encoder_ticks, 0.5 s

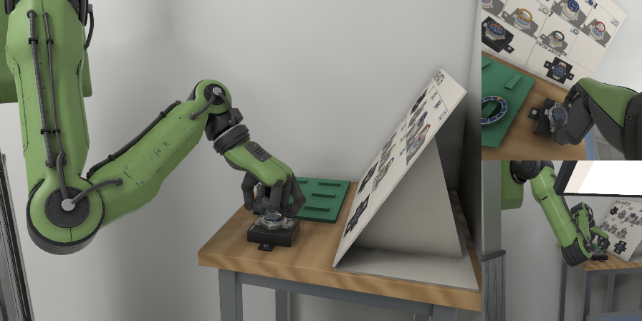R joints -10 34 136 -105 68, 376 -330 37, 6 2 -100, 58 -82 2, 17, tips 17 25 106, 18 68 108, 6 44 65, -10 42 57. Torso joints 715. Base. Camera 58 -939 331, 38 89 -27, 92 -40 -3
1938,2434,3597,855,2825,17,17,25,106,18,68,108,6,44,65,-10,42,57,715,0,0,2048

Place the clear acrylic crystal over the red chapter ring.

1928,2433,3592,879,2823,1,18,28,105,18,64,106,6,45,65,-10,42,58,715,0,0,2048
